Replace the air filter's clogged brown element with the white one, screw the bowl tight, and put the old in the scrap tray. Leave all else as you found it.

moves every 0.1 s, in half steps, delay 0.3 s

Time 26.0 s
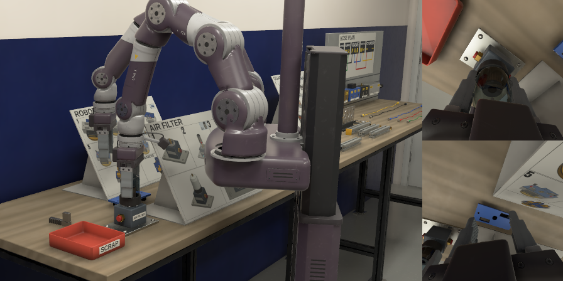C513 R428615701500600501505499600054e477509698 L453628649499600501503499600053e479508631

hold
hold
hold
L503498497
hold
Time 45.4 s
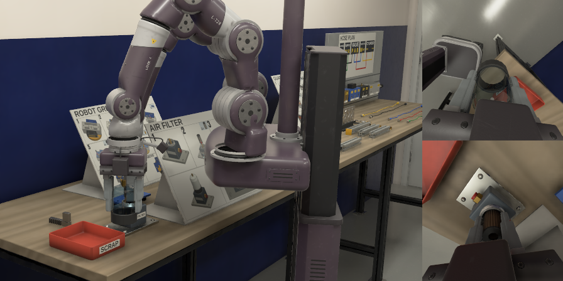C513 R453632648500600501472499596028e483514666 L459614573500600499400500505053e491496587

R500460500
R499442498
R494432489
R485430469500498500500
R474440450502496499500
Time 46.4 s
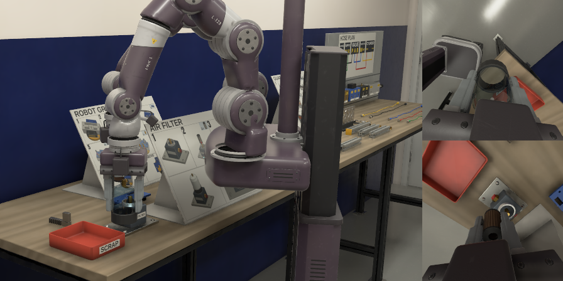C513 R446612635500600502470498595028e488507665 L460614573500600499400500505053e491496587

R464566439496496501500
R470572451
R479572463497498503500
R488558479499498503500
R497540491
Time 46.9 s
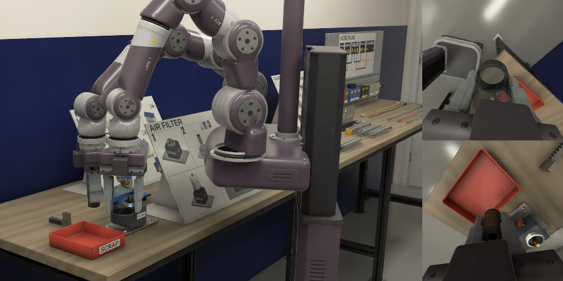C513 R433627615501600501467499594028e476530650 L459614573500600499400500505053e491496588

R501520497
hold
hold
hold
R501514504
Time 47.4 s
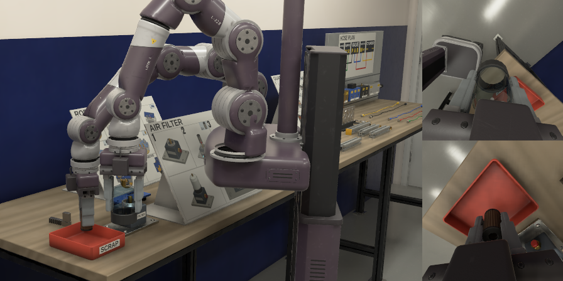C513 R431636611500600501466499594028e474539648 L460614573500600499400500505053e491496588

R501530504
R503536501
R503536501
R503528501
R503518501498500501520
hold
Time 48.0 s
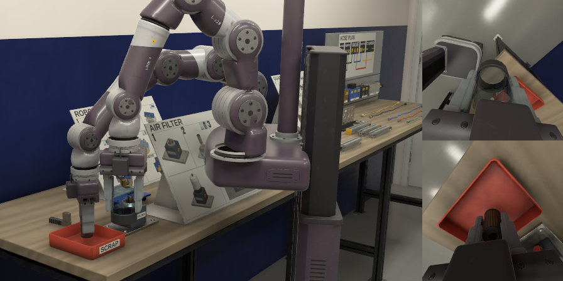C513 R431643611500600501466499594028e473545647 L459614573500600499400500505053e491496588

hold
hold
hold
hold
R501478502
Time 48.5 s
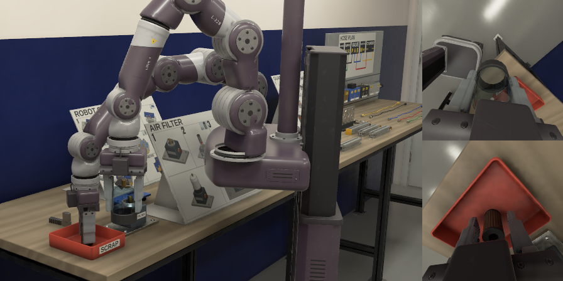C513 R431646611500600500466500594048e473546647 L459614573500600499400500505053e491496588

R501456504
R503442508500502500500
R506434517502506499500
R509436544502512499500
R511438568500518500500
R516444588500522500500
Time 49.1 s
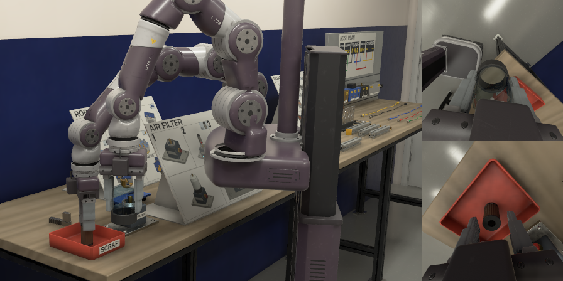C513 R431635613500600501468499595048e475537649 L459614573500600499400500505053e491496588

R519450597502522499500
R519454603502524499500
R521458601501524497500
R521460603501524497500
R522462605502522499503
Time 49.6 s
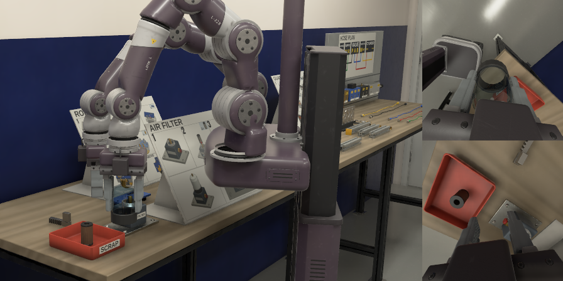C513 R434622633499600500484500599048e478520660 L459614573500600499400500505053e491496587

R526466605502522499500
R528468605502524499503
R528472605504524499500
R530474604503522497500
R533478605501524497500
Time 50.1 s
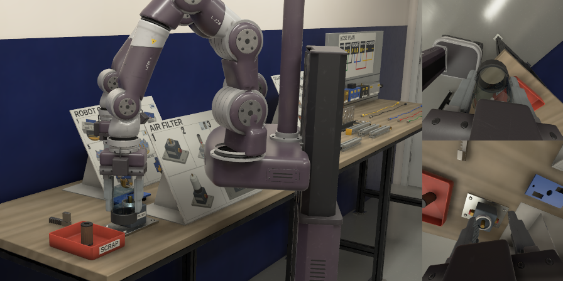C513 R440612661499600500506501600055e484505676 L459614573500600499400500505053e491496587

R535482604502524499500
R537486606502522499500
R542488606502524499500
R542492602502524499500
R542496602504524499500
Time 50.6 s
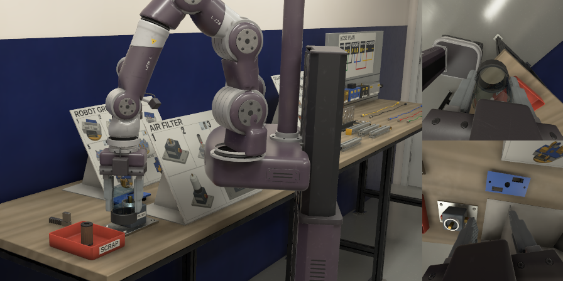C513 R448606689500600500527500596055e493497691 L459614573500600499400500505053e491496587

R544502601504522499500
R547506602502522499500
R547508602502524499500
R547508602504524499500
R548512600504524499500
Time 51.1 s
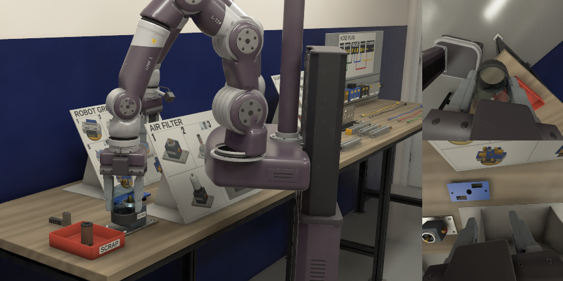C513 R459605716500600499547501588055e501494703 L459614573500600499400500505053e491496587

R548514600502524499500
R548516600501522497500
R547516598503522497500
R547518598504524499500
R550520599504524499500
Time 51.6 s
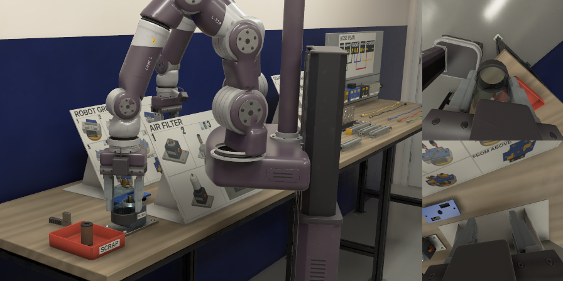C513 R473609746500600499567501574055e504496719 L460614573500600499400500505053e491496587

R550522599504522499500
R548522600502522499500
R547522598502524499500
R546524596504524499500 L502498499
R547524598504524499500
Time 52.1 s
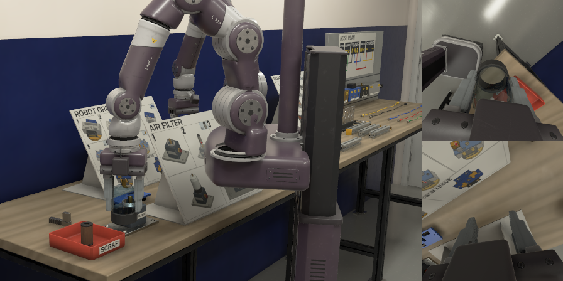C513 R485614770500600499580500560055e507501732 L460614573500600499400500505053e491496587

R546524596502524499500
R545526597502522499500
R545528597502522499500
R545528599504524499500
R545528597504524499500
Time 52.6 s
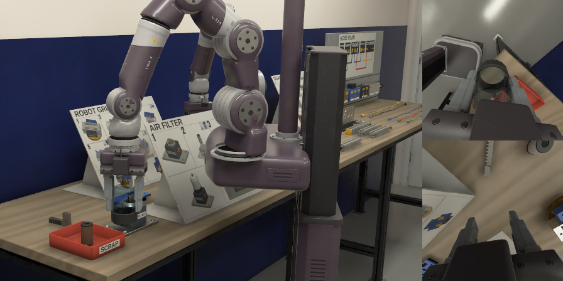C513 R498622799500600499592500539055e513515753 L460614573500600499400500505053e491496587

R543530591502522499500
R538530584502520499500
R528528562504516499500
R520522538504510501500
R508510516
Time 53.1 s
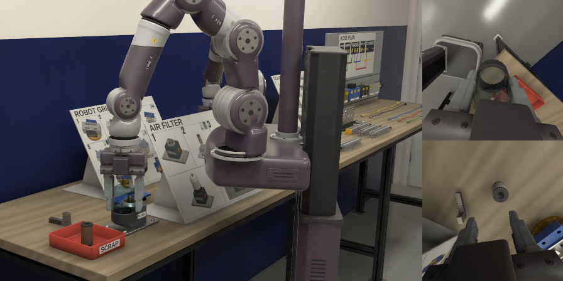C513 R509629822501600499598500521055e518530765 L460614573500600499400500505053e491496587

R503502503502502499500
hold
hold
hold
hold
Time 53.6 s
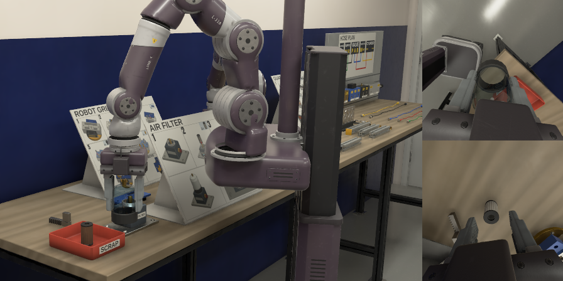C513 R512633829501600500599499514055e520540770 L460614573500600499400500505053e491496587

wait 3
R497516492
R496536489500500500493
R496550489
R499554492
R501542496
R501526497
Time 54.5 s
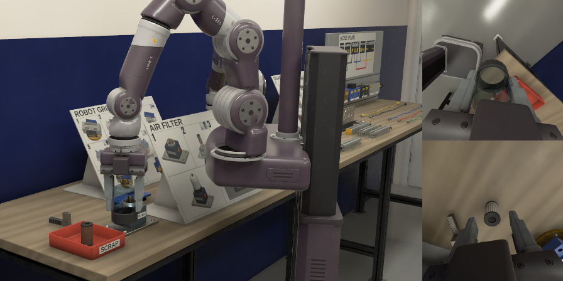C513 R511638828501600500599499514048e519544771 L460614573500600499400500505053e491496587

R499510498
hold
R501498497
R502498499500500500474
R502498499
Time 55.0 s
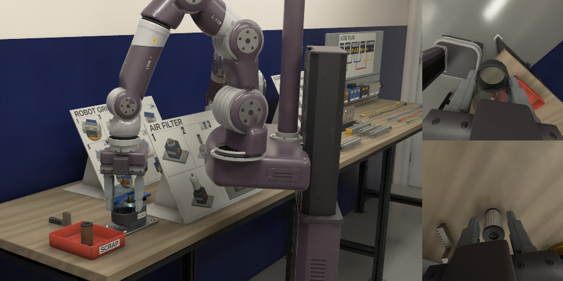C513 R511647828501600500599499514048e519549772 L460614573500600499400500505053e491496587

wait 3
R501498497500500500490
hold
hold
R501478497
R498458494500498500500
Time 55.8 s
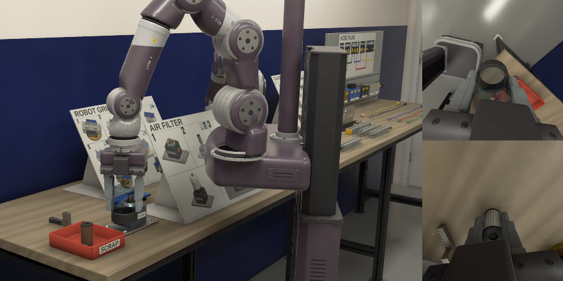C513 R511647828501600500599499514029e519549772 L460614573500600499400500505053e491496587

R490450472500490500500
R482454443500482500500
R472456421500474500500
R463456407498470501500
R459458402498470501500
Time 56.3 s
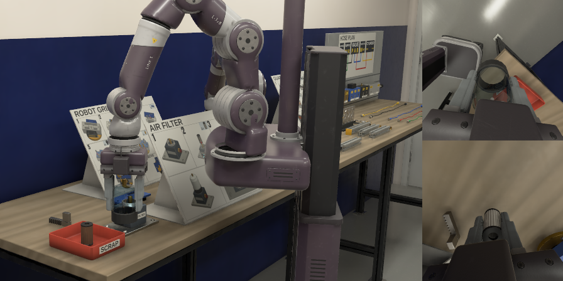C513 R509639824501600500598499519029e519542770 L460614573500600498400500505053e491496587

R457462401498468501500
R455464403498468501500 L502498499502500499500
R453464402496468501500
R451464403496468499500
R452464405497470499500
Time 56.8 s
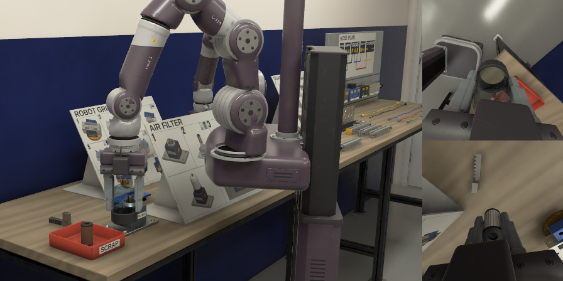C513 R498629799501600502589499546029e513520756 L460614573500600499400500505053e491496587

R449466403498470501500
R447466404498468501500
R448468406498468501500
R446468407496468501500
R446470407496468501500
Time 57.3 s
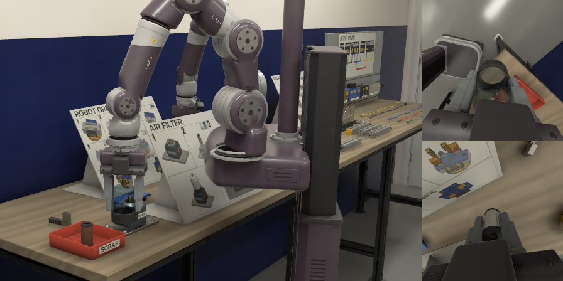C513 R484619773501600502572498569029e506507739 L460614573500600499400500505053e491496587

R446470407498470501500
R446472407498470501500
R448472406496468501500
R447474404496468501500
R449476403498468501500
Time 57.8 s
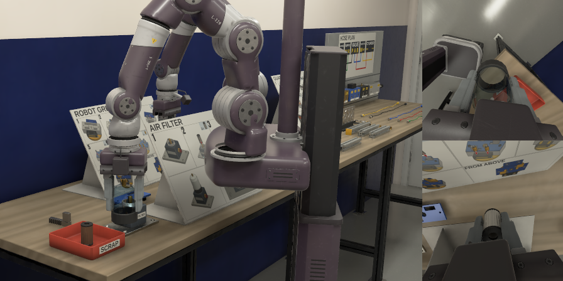C513 R468611745501600502546498589029e501498719 L460614573500600499400500505053e491496587

R452478400498468501500
R453480398496468501500
R458486398496470501500
R463490394496470501500
R469492392496468501500
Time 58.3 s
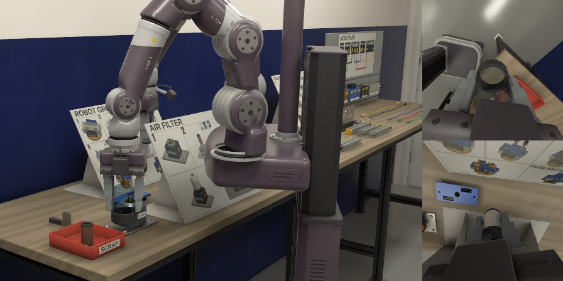C513 R455605722501600502521498598029e498495708 L460614573500600499400500505053e491496587

R477496392498468501500
R485502391498468501500
R493508390496468501500
R504514391496470499500
R510518390497470499500
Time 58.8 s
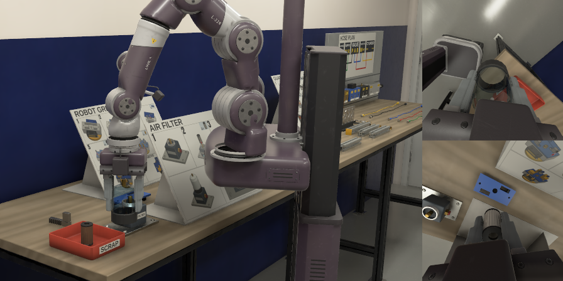C513 R446603693500600502491498600029e495496695 L460614573500600499400500505053e491496587

R518524394498468501500
R525528396496468501500
R530532405496470499500
R529536420497474499500
R520536448498482501500
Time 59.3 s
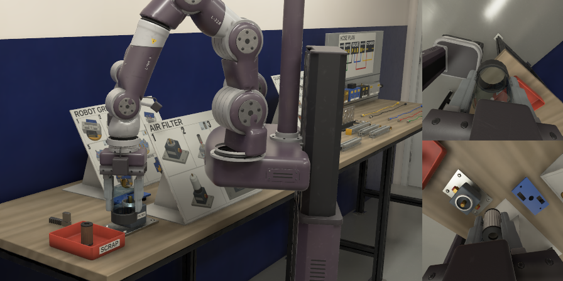C513 R449609660500600502460498592029e492500678 L460614573500600499400500505053e491496587

R513532476498490501500
R506520494
hold
R503498501
hold
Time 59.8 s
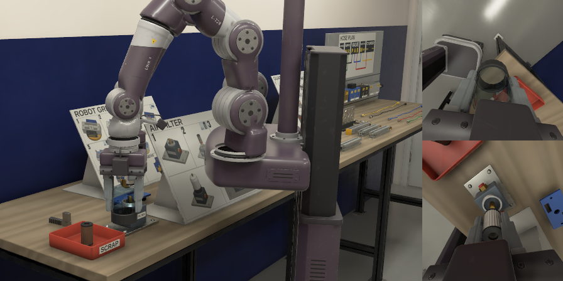C513 R453618648500600501447499585029e490505670 L460614573500600499400500505053e491496587

hold
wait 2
R501500504
hold
R503498503
hold
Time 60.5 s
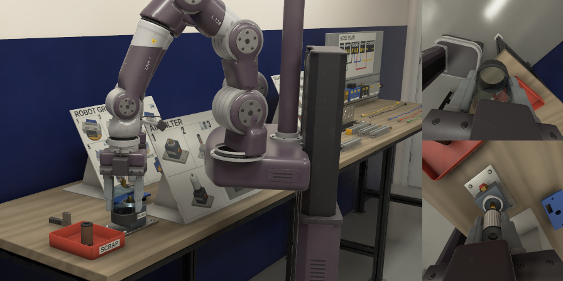C513 R453618648500600501447499585029e489506670 L460614573500600499400500505053e491496587

hold
R503500501
R501504504
R501508504
R503510501
R503510501
R503508501
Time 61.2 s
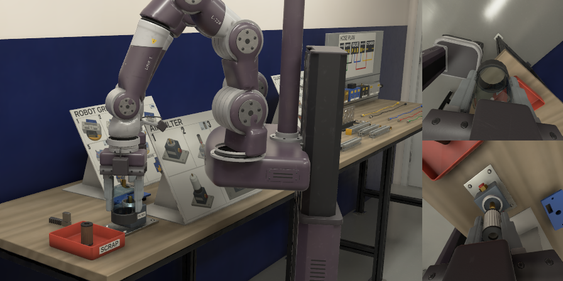C513 R453619648500600501447499585029e489506670 L460614573500600499400500505053e491496587

R503508501
R503508501
R503508503
R503510503
R503510501
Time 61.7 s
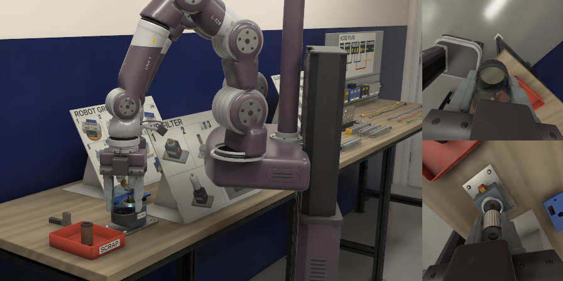C513 R453622648500600501447499585029e488508669 L460614573500600499400500505053e491496587

R501508502
R501508502
R503508501
R503508501
R503510503
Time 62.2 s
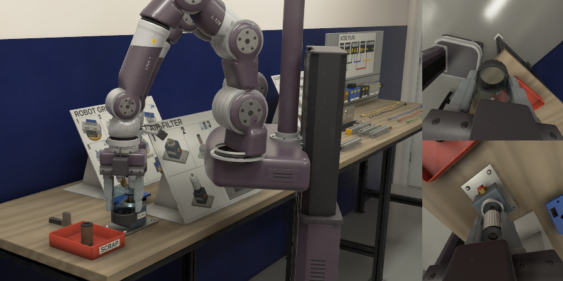C513 R453625648500600501447499585029e487510668 L460614573500600499400500505053e491496587

R503510503
R503508501
R503508501
R503508501
R501508502
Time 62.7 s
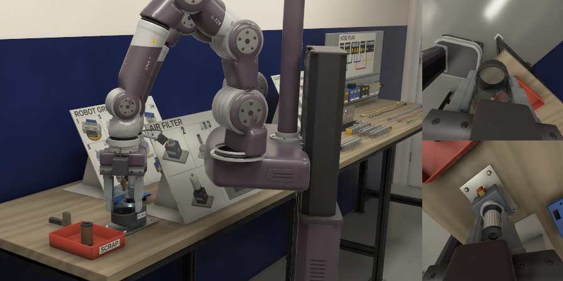C513 R453628648500600501447499585029e485511667 L460614573500600499400500505053e491496587

R503510503
R503510503
R503508501
R503506501
hold
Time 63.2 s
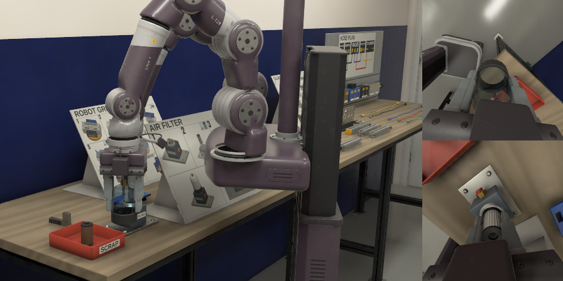C513 R453630648500600501447499585029e484513666 L460614573500600499400500505053e491496587

hold
R503498501
hold
hold
hold
R503498501500500500520
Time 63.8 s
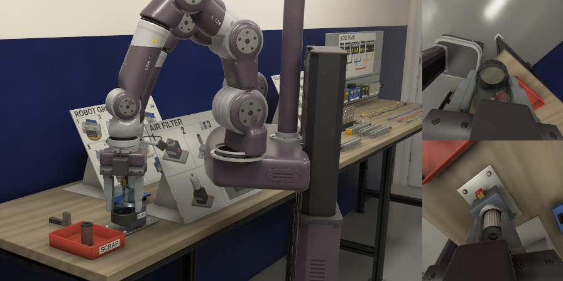C513 R453632648500600501447499585029e483514666 L460614573500600499400500505053e491496587

hold
hold
hold
R501500502500500500505
hold
R503498503498500501500 L501496508498502501500
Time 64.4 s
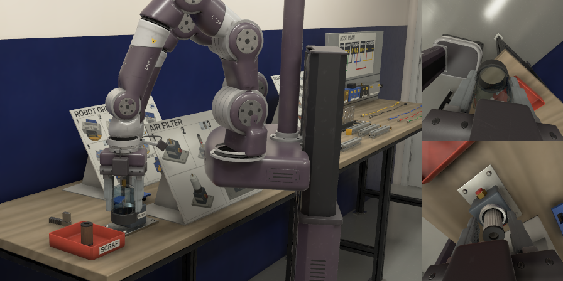C513 R453632648500600501447499585049e483514666 L460614573500600499400500505053e491496587

R503496503 L499490528498508501500
R503486503 L497480552500514500500
R501466502 L493470577500524500500
R499446504500502500500 L493464594502530499500
R500430511500508500500 L492458603503534501500
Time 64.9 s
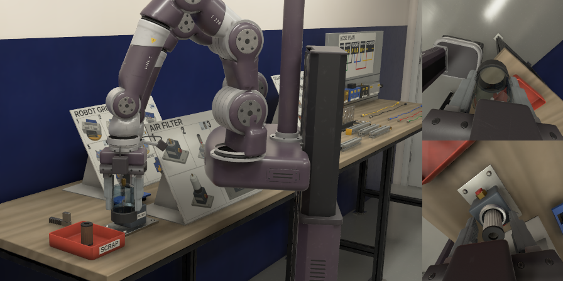C513 R453632648500600501447499585054e483514666 L459613575500600498400500508053e492496589

R493424522500514500500 L492458604503534501500
R480428545502522499500 L494462608504534499500
R468438566502526499500 L494468610504534499500
R460454580500526500500 L492476611504534499500
R456470587500526500500 L490486611504534499500
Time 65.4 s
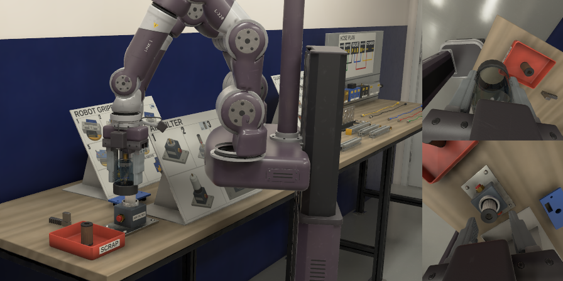C513 R452617650499600500452499588054e490505672 L457604599499600497406500534053e498491601

R453486591502528499500 L490498611502534499500
R451498591502528499500 L492512609503534501500
R451506591502528499500 L492530604504534501500
R455512590502526499500 L493548589504534499500
R457512583503524501500 L497564558502530499500
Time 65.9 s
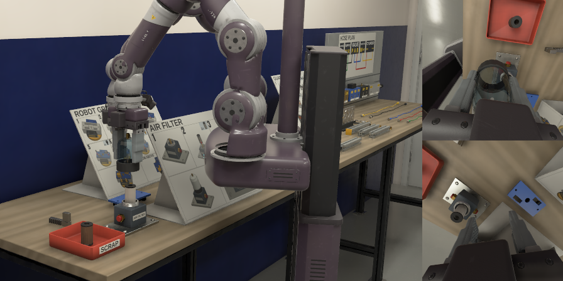C513 R441606672500600500475500597054e489500684 L455599629500600497422501562053e498491612

R464510572503522501500 L499570532503522501500
R476506551501516502500 L502564512
R486504532501510502500 L503556501
L501546497
R499498503503502501500 L501534497
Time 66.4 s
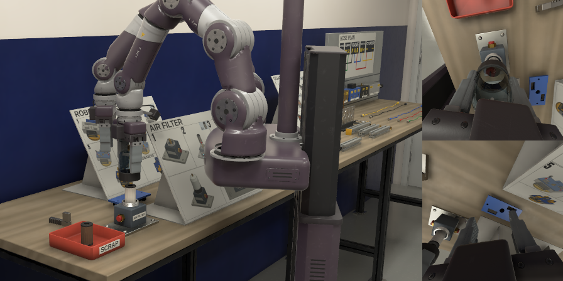C513 R429609696501600500500500600054e480505696 L453615649500600498442501582053e486502628

hold
hold
L502498499
hold
hold
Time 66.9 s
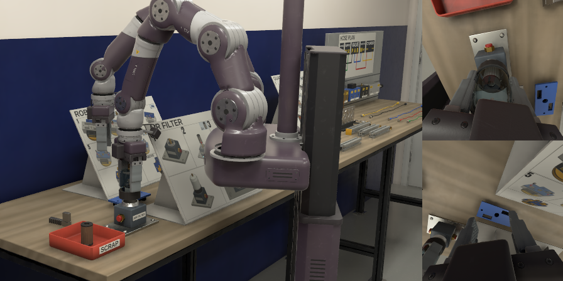C513 R427609699500600501503499600054e479506697 L453625649499600499442500582053e482507630

hold
R501498497 L501498497
L501498496
R501498497
hold
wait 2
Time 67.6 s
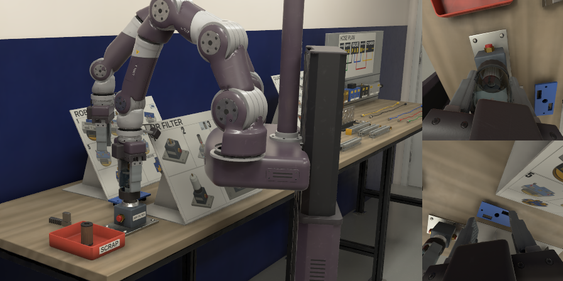C513 R427609699500600501503499600054e479506697 L453625649499600499442500582053e482507630

L504500499
L504504499
L504508499
L502508499
L502508499
L502508499
L502506499
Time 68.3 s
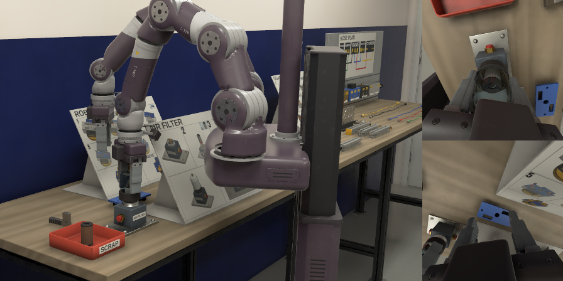C513 R427609699500600501503499600054e479506697 L453626649499600499442501582053e481508630

hold
L502498499
hold
hold
hold
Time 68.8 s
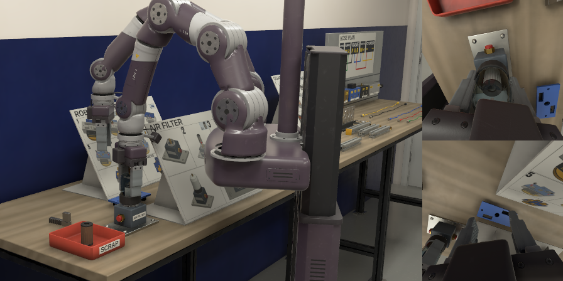C513 R427609699500600501503499600054e479506697 L453628649499600500442500582053e480509631

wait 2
L502498499499508498500
L502498499499548498500
L502500499499588498500
L502500499499606498500
L501500497499608498500
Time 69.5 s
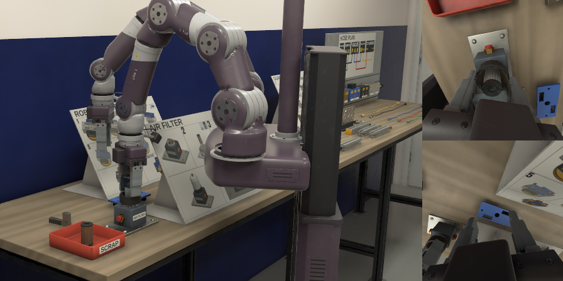C513 R427609699500600501503499600054e479506697 L453628649499600500448500586053e481509631

L501500497499610498500
L501500497499610498500
L501500497499610498500
L501500497499610498500
L501500497499608498500
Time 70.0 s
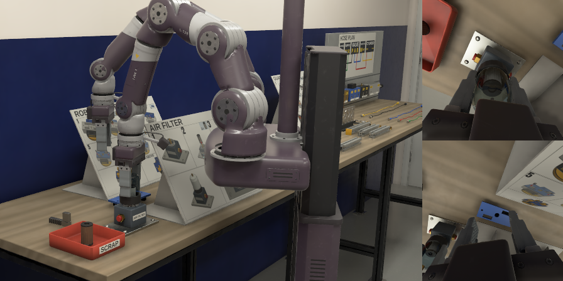C513 R427609699500600501503499600054e479506697 L453628649498600501535500594053e480509631

L501500497499608498500
L501500497499610498500
L501500497499610498500
L501500497499610498500
L501500497499610498500
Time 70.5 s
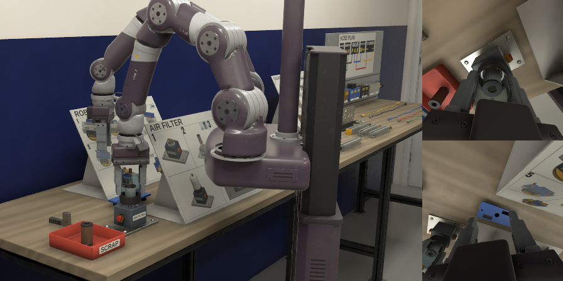C513 R427609699500600501503499600054e479506697 L453628649499600502600501506053e480509630

L501500497499610498500
L501500497499610498500
L501500497499610498500
L501500497499608498500
L501500497499604498500
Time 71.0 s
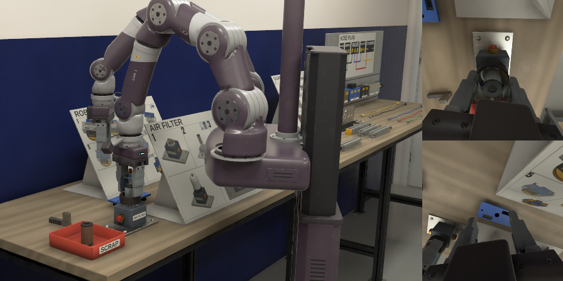C513 R427609699500600501503499600054e479506697 L453628649500600501555501417053e480509630

L501500497499594498510
L501500497499558498509
L501500497
L502498499500502500500
L502498499
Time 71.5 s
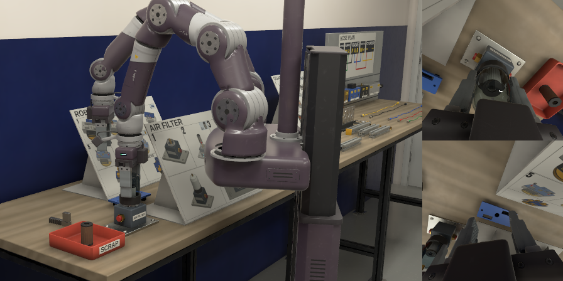C513 R427609699500600501503499600054e479506697 L453628649501600500465500406063e480509631

hold
hold
L502498499500452500500
L502498499498406501500
L502500499498394501500
L503500501501392502500
